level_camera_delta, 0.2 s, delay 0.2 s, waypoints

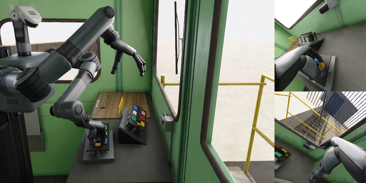R -38 226 946, 0 100 0, 100 0 -6, 96, tips 17 -13 122, 29 106 123, 6 107 125, -18 107 121. L -173 554 929, 0 100 1, -65 1 -76, 11, tips 17 -27 124, 25 -65 125, 6 -44 75, -13 -40 66. Base. Camera 639, 0 31 95, 100 -1 0

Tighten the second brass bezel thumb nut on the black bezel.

R500500502500500500500 L504501502500584500489t503474491i498524490m500500495r500500495 B500500500
